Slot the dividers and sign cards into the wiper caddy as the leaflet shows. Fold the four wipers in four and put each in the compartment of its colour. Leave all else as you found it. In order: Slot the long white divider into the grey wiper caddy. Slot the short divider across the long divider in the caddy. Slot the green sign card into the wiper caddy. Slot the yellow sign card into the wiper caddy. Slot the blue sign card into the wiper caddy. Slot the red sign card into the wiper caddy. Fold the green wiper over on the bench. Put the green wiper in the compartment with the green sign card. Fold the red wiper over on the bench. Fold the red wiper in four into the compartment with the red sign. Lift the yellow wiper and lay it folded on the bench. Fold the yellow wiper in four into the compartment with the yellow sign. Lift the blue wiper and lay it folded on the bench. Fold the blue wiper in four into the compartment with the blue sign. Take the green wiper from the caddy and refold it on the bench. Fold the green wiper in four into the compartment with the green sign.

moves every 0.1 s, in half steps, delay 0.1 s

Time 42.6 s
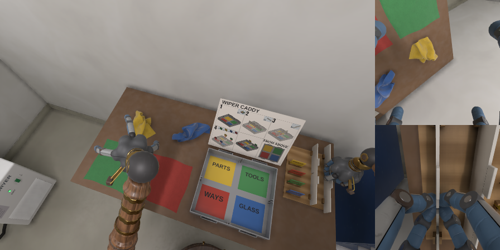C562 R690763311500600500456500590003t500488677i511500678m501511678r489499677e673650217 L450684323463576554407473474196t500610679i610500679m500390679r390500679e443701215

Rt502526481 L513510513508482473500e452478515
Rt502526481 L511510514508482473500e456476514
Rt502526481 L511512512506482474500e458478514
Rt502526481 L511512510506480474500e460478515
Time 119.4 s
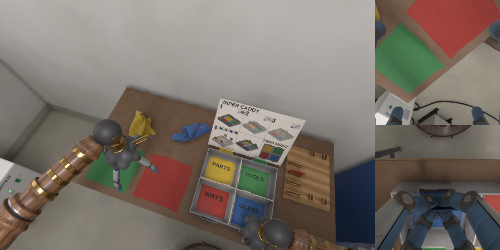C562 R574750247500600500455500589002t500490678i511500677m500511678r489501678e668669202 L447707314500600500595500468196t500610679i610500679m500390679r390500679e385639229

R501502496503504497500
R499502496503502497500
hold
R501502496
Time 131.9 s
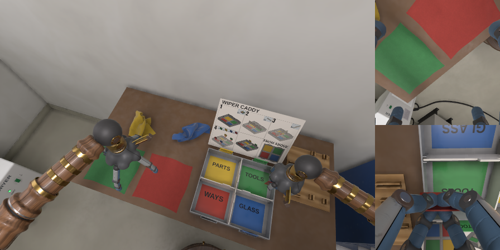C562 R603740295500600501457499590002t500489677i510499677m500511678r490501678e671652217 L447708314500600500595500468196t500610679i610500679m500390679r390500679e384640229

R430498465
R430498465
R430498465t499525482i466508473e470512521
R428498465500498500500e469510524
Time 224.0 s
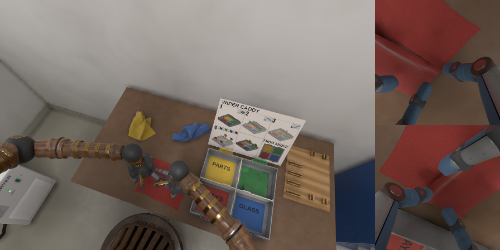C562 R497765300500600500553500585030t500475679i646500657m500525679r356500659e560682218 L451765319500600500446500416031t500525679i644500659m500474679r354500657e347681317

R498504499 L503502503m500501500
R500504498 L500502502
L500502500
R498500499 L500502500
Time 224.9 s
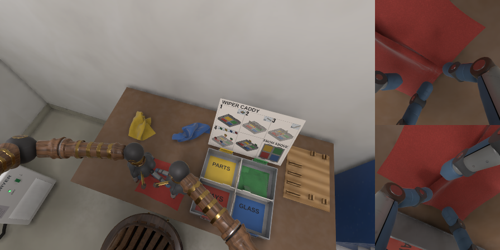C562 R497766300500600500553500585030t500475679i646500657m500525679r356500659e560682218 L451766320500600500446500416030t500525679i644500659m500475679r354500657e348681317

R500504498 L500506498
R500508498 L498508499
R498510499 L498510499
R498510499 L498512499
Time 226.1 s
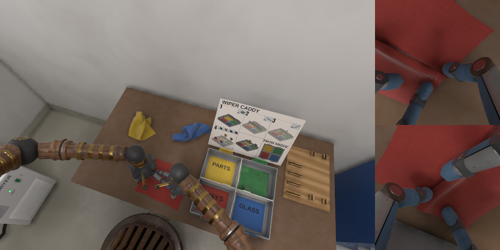C562 R497773300500600500553500585029t500476679i646500657m500524678r356500659e558684218 L452772320501600500446500416029t500525678i644500659m500476679r354500657e349682316

R500506498
Lt500500501m499498501
Rm501502501
Rt500498501
Rt500495501m501506502 Lt500504501m499495501
Rt500488501m501513502 Lt500511501m499488501
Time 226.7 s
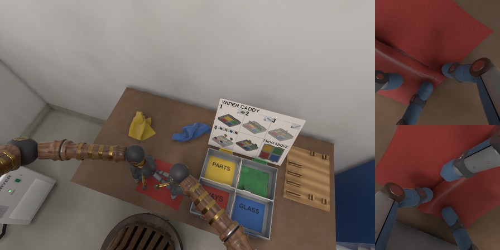C562 R497773300500600500553500585028t500476678i646500657m500524678r356500659e558684218 L452772320501600500446500416028t500524679i644500659m500476679r354500657e349682316

Rt500480501m501521502 Lt500519500m499481500
Rt500473500m501529501 Lt500527501m500474500
Rt500470499m500534500 Lt500531500m500470499
Rt500471498m500534499 Lt500531499m500469498
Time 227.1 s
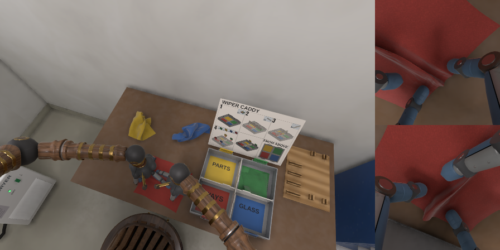C562 R497773300500600500553500585068t500454678i646500657m501541677r356500659e558684218 L452773320500600500446500416067t500543677i644500659m499457678r354500657e349682316

Rt500479499m500528500 L499504496500500500500t500524499m500476498
Rt500491500m499509501 Lt500510500i502500498m500491500r500500501
Rt500519499i495500505m499475497r501500501 Lt500483499i499500500m500521499r505500504
Rt500535494i493500506m499454489r505500504 Lt500466495i496500503m500541492r507500506
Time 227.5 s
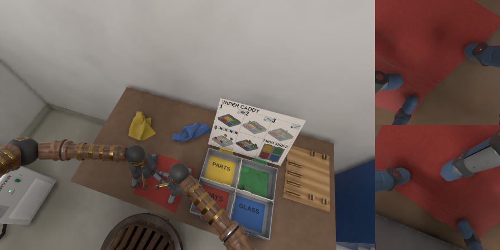C562 R497773300500600501553499585113t500432676i646500657m501565676r356500659e558684218 L452773320500600500446500416112t500567677i644500660m500436675r353500657e349682316

Rt500536492i492500506m500452484r509500507 Lt500463491i493500505m500547485r510500508
Rt500524493i492500506m500469488r509500507 Lt500474492i494500505m500534487r506500505
Rt500482507i506500494m500529511r493500494 Lt500518507i512500490m500474510r488500490
Ri509500493 Li514500488r486500489
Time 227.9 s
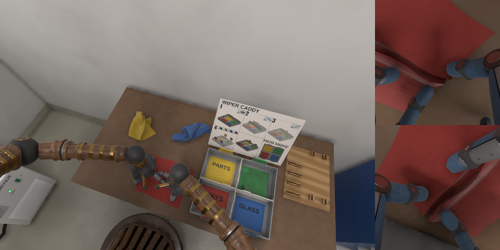C562 R497774300500600500553500585025t500471669i637500665m500516663r364500666e558684218 L452773320500600500446500416025t500528669i633500669m500483664r367500668e349682316

R498498499 Li510500491r490500492
Rt500490503m500514503 L498502499t500513503r497500497
Rt500495501m500509502 Lt500508501i502500499m501492501
Rt500495500m500508502 Lt500508500m501493502
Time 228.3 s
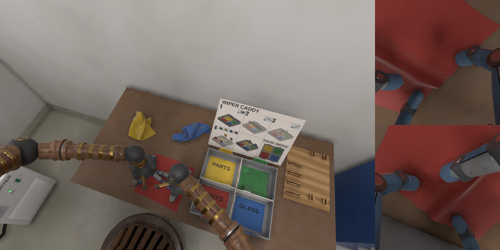C562 R497773300500600500553500585083t500449678i646500657m500551678r354500658e558684218 L452772320500600500446500416083t500551678i645500658m500448678r355500658e349682316

Rt500495499m500508502 Lt500505499m501493501
hold
Rm501509502 Lm501492502
R500498500m501509502 L498498499
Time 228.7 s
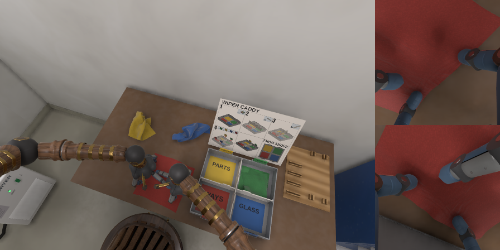C562 R497773300500600501553499585088t500444677i646500657m500552678r354500658e558684218 L452773319501600500446500416089t500556677i646500657m500447678r354500658e349682316

R500492500498502500500t500500501m501510502 L498492500t500501501
R500488498t500501502 L500488500t500499501m500495501
R500484498m500499500 L500486498t500498501m499500500
Rt500501501m500495500 L497490497m499504500
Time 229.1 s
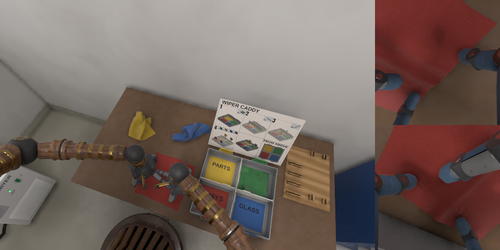C562 R497771300500600500554500584098t500444679i646500657m501561680r354500658e558684218 L452771320500600500446500416096t500556678i646500657m501440680r354500658e349682316

R497496497t500501500m500494499 Lm500505499
hold
hold
Rt500503500m500497500 L500498500t500498500m500503500
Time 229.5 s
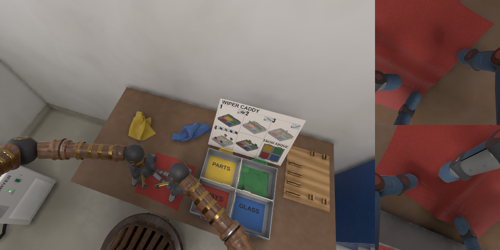C562 R497770300500600500554500584091t500445679i646500657m500556679r354500658e558683218 L452770319500600500446500416091t500555678i646500657m500445679r354500658e349682316

Rt500509500m500492500 Lt500493500m500508500
R500498500t500512500m500488500 L500500498500502500500t500489500m500512500
R502498500500502500500t500512500m500488500 L501500498t500489500m500512500
R501500498500504500500t500512500m500488500e503498503 L501498498500504500500t500489500m500512500
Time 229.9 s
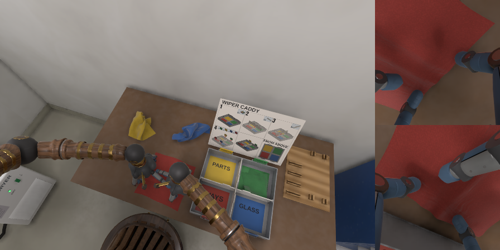C562 R497770300500600500554500584072t500455679i646500657m500547679r354500658e558683218 L452770320500600500446500416073t500546678i646500657m500454679r354500658e349681316

R501500498500504500500t500505500m500489500 L503498497500506500500t500489500m500511500
R502500500500504500500t500505500m500495500 L503500497500506500500t500494498i498500502m500511496r502500502
R502500500500506500500t500501500 L503500497500504500500t500500501i499500500m500502500r499500500
R501500498502506500500t500508497i498500502m500491496r502500502 L503500497500504500500t500499500m500502500
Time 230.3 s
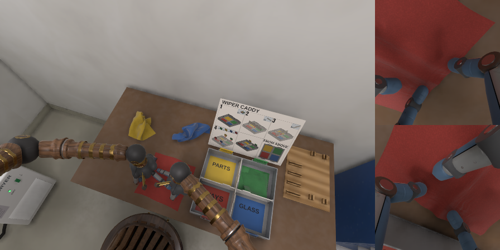C562 R498770300500600500557501582052t500464679i646500657m500536679r354500658e559683217 L453770319500600499442500418048t500535677i646500658m500467677r355500658e350681317

R501498498502504500500t500502500i499500500m500498500r500500499 L503500495502504500500t500488496i497500502m500515494r503500502
R502498500500504500500t500505498i498500501m500491497r501500501 L501498498502504500500t500499500i502500499m500500501r501500500
Rt500509496i496500503m500486494r505500504 L501498498500504500500t500496499i500500501m500507498r500500499
Rt500498501i503500497m500502501r496500496 Lt500505503i502500499m500492504r495500496
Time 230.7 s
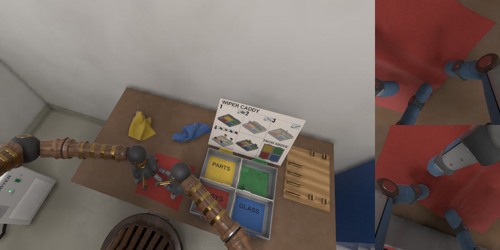C562 R499770300500600500560500580040t500470677i641500662m500529677r357500660e558684216 L454770319500600500440500420039t500531677i645500658m500472676r360500662e351681318

Ri507500494r497500497 Lr492500493
Lr495500496
Ri507500493r499500499 Lr497500497
Ri503500497
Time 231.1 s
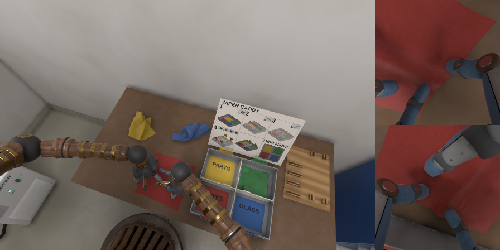C562 R499770300500600500560500580046t500467679i644500659m500532678r355500658e558684216 L454770319500600500439500420047t500533679i645500659m500467679r355500658e351681318

Ri502500498
R500500498
Ri504500496 L500500498
R498502499 L500502498
R498504499 L498504499
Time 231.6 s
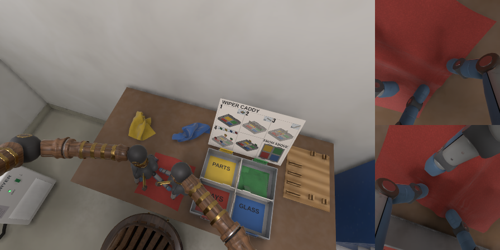C562 R499771300500600500560500580047t500466679i643500660m500533678r354500658e558684216 L454770319500600500439500420047t500534679i645500659m500467679r354500657e352681318

R498504499500502498500i504500496 L498506499
R500506498 L498506499
R500508498 L497506497
R500506498 L498506499500502500500
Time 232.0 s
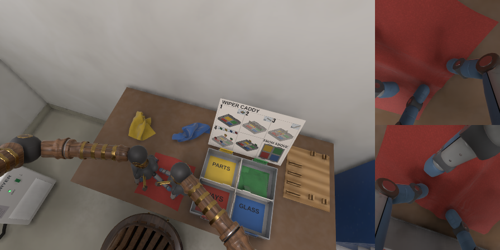C562 R499772300500600500561500579047t500466679i643500660m500533678r354500658e558684216 L454772319500600500439500420047t500534679i645500659m500467679r354500657e352681318

R498506499 L500506498
L500506498m500499500
R500506498m499501501
hold
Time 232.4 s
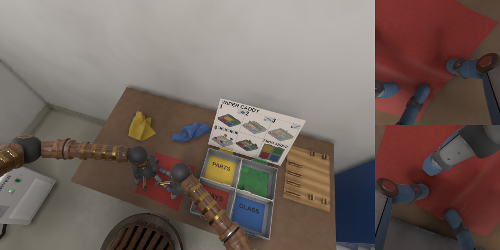C562 R499773300500600500561500579046t500467678i643500660m500533678r354500658e557684217 L454772319500600500439500421047t500533679i645500659m500467678r354500657e352681318

Rt500499501m499502501
L498506499
Rt500498501 Lm501498501
Rt500501501i503500497m499499501 Lt500498501m500501501
Rt500504501m500496501 Lt500496500m500504500
Lt500496500
Rt500505500m500496500 Lt500495500m500504500
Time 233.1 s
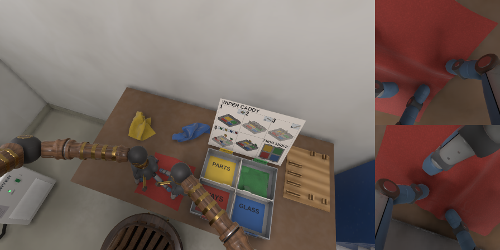C562 R499773300500600500561500579041t500470679i642500661m500531679r354500658e557684217 L454772318500600500439500421041t500530679i645500659m500469678r354500657e352681318

Rt500505500m500495500 Lm500503501
Rt500505500 Lt500497501m500503501
Rt500504501m500496501 Lt500497501m500503501
Rt500504501m500497501 Lt500496501m500504501
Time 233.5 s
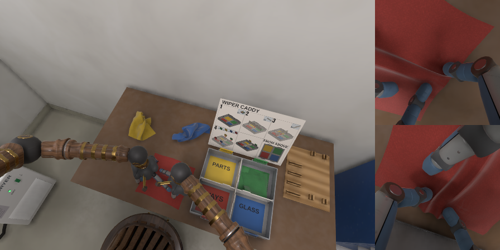C562 R499773300500600500561500579028t500477678i642500661m500525678r354500658e557684217 L454772318500600500439500421032t500525678i645500659m500474678r354500657e352681318

Rt500504501m500496501 Lt500496500m500504500
Rt500505500m500496500 Lt500496500m500504500
Rt500505500m500496500 Lt500496500m500504500
Rt500504500m500496500 Lt500497501m500504501
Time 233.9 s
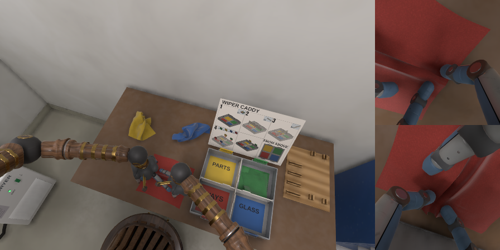C562 R499773300500600500561500579016t500484678i642500661m500519678r354500658e557685217 L454772318500600500439500421020t500518678i645500659m500479678r354500657e352681318

Rt500504501m500497501 Lt500497501m500503501
Rt500503501m500497501 Lt500497501m500504501
Rt500503501m500497501 Lt500496500m500505500
Rt500504501m500496501 Lt500496500m500505500
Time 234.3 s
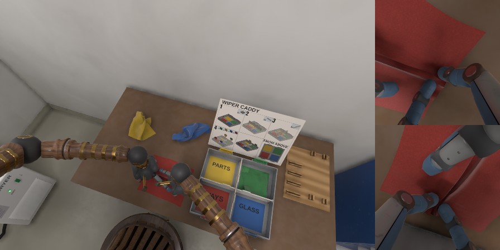C562 R499773300500600500561500579004t500490678i642500661m500514678r354500658e557684216 L454772318500600500439500421010t500513679i645500659m500484679r354500657e352681318

Rt500504501m500496501 Lt500496500m500505500
Rt500501500m500496500 Lt500496500m500505500
Rt500507496i503500497m500491495r501500501 Lt500496500m500505500
Rt500519488i500500499m500475483r506500505 Lt500501500m500506500
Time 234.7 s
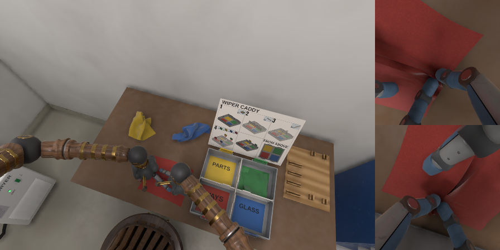C562 R499772300500600500561500579000t500493680i642500661m500511679r354500658e558684216 L454772319500600500439500421002t500509679i645500659m500488679r354500657e352681318

Rt500529480i497500503m500463470r508500506 Lt500489493i499500500m500516490r503500503
Rt500531477i494500504m500459466r508500506 Lt500477485i496500503m500532477r507500506
Ri494500504r508500506 Lt500468477i493500506m500541464r507500506
Rt500526480i493500505m499462469r508500505 L498508499t500469478i494500505m500541465r508500506
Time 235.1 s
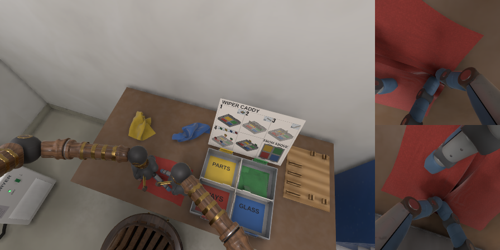C562 R499773300500600500561500579000t500497677i636500666m501508677r362500664e557684216 L454772319500600500439500421000t500509679i638500664m500491679r358500661e352681318

Ri492500505r508500505 Li495500504r508500506
Ri492500505r508500505 Li495500504r508500506
Ri493500504r507500504 Lr508500505
R498504499i493500504r507500504 L498506499i497500502r508500505
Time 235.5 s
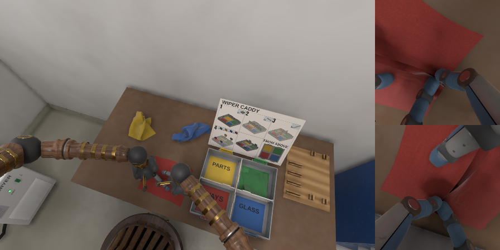C562 R499773300501600500561500579000t500497678i627500672m502509677r372500670e557684216 L454772319500600500439500421000t500509679i632500669m500491679r367500668e352681318

R498500499i494500503r507500504 L498504499i499500501r508500505
R498496499r506500503 L498498499r508500505
R498490499t500527479i497500501m498461468r506500503 L498492499
R498484499i496500501r505500503 L500486498
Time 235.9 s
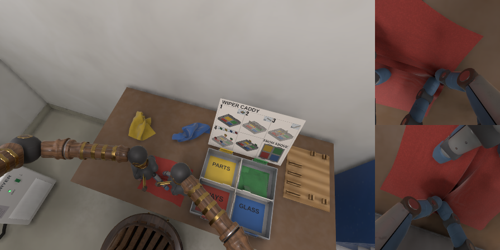C562 R499772300500600500561500579000t500497677i620500675m502509678r380500675e558684216 L454772319500600500439500421000t500509679i629500671m500491679r377500674e351681318

R500480498i496500501 L500482498e502490510
R500480498i497500501 L498482499
R498482499 L498482499
R498482499 L500482498
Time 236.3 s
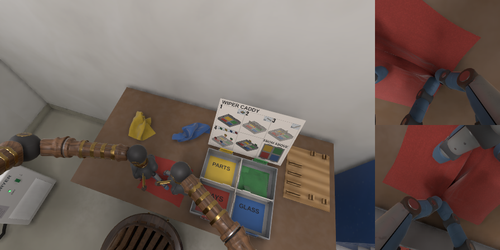C562 R499768300500600500561500579000t500497677i616500677m502509678r384500677e559683216 L454768319500600500439500421000t500509679i629500671m500491679r379500675e351680319

R498480499 L500482500
R498480499t500524481i496500502m498464471r504500502 L498482499
R498482499t500518486i491500503m499472479r508500503 L498482499
R500484498t500512491i491500503m499480486r509500504 L498484499
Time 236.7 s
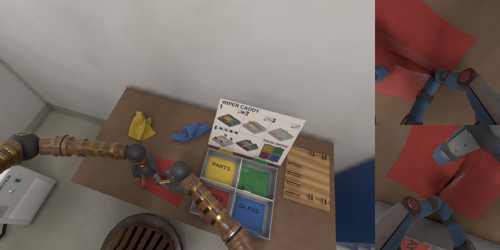C562 R499764300500600500561500579000t500496677i613500678m502509678r386500678e559683216 L454764319500600500439500421000t500509679i629500671m500491679r379500676e351679320

R500486498t500505495i491500503m499490493r509500503 L500486498
R498490499t500499499i493500502m499500499 L500490500
R498494499t500499499i508500498m499501499r493500497 L498494500
Ri517500494m499501500r484500493 L498496499
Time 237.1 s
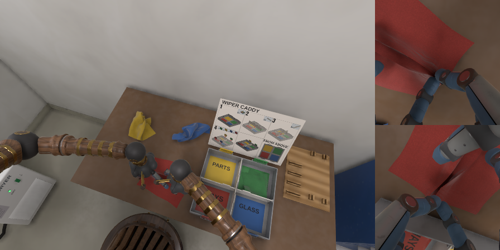C562 R499761300500600500561500579000t500493677i603500681m501510677r396500681e560683216 L454762319500600500439500421000t500508679i629500671m500491679r379500676e351678320

Ri521500492r481500491
Rt500495501i534500479m499505502r466500479
Rt500498502m499502502
Rt500490502i513500490m499507502r484500489
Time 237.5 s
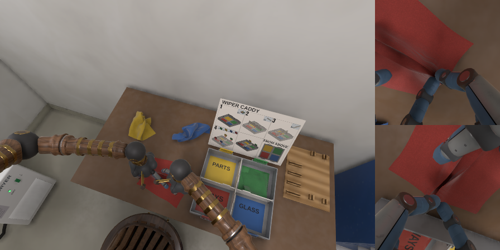C562 R499761300500600500561500579002t500490678i635500666m501512678r365500666e560682216 L454761319500600500439500421000t500508679i629500671m500491679r379500676e351678320

Rt500487501i506500495m500510501r495500495
R498502500t500486500m500512500r498500498
R498506500500498500500t500492500m500508500r498500498
R496510501502496500500r497500497
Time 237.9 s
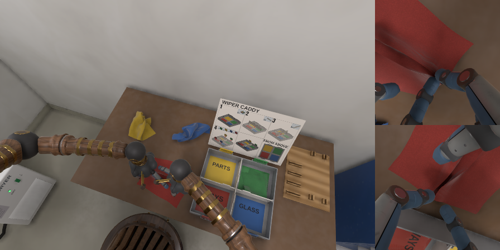C562 R499762300500600500561500579027t500476679i646500658m500523679r357500661e560683217 L454761319500600500439500421000t500508679i629500671m500491679r379500676e351678320

R497512503502494500500r496500496
R497512503500494500500
R497512503500494502500t500501500r497500497
R496510501500494502500m500499500
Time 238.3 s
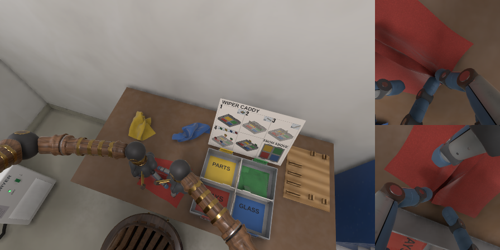C562 R498765301500600500557500582030t500475679i646500658m500525679r357500661e559683218 L454761319500600500439500421000t500508679i629500671m500491679r379500676e351678320

R498506499
R498504499r497500497
hold
Rr497500497
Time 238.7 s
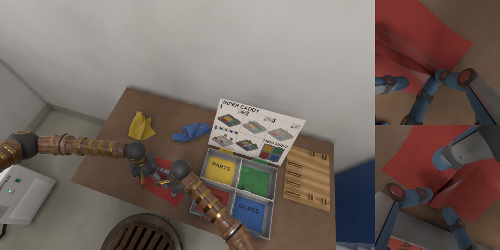C562 R498767301500600500556500583029t500476679i646500658m500524679r359500662e559683218 L454761319500600500439500421000t500508679i629500671m500491679r379500676e351678320

Rr497500497
Rr497500497
Rr497500497
Rr497500497
R500502500
R500506500r495500496
R498510499
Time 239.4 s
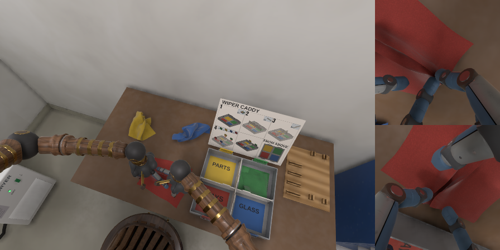C562 R498767302500600500556500583028t500476679i646500658m500524679r363500665e559683218 L454761319500600500439500421000t500508679i629500671m500491679r379500676e351678320

R498512499r495500496
R498514499r495500496
R498514499500498498500r496500496
R500514498
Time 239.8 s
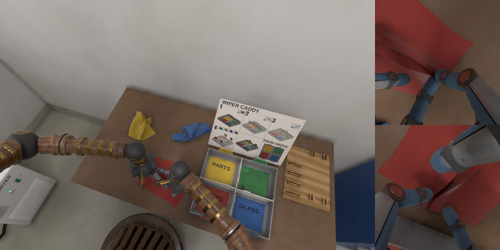C562 R498770302500600500555500583028t500476679i646500658m500524679r357500661e558683218 L454761319500600500439500421000t500508679i629500671m500491679r379500676e351678320

R500512498r496500496
R500510498
R498506499
R498506499
